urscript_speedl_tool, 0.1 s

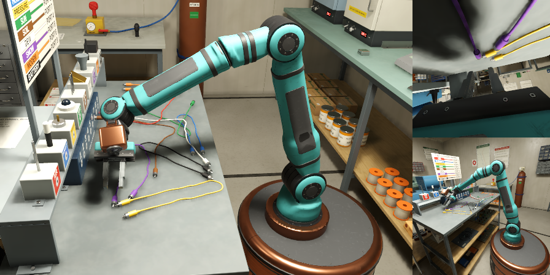R -236 662 849, 6 59 -81, 100 0 8, 31. Base. Camera 1521, 2 51 86, 100 -4 0

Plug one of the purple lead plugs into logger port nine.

speedl(in_tool([0.083, -0.001, 0.062, 0.00, 0.00, 0.00]), a=5)
rq_move(182)
set_base([0.000, 0.000, 0.00])
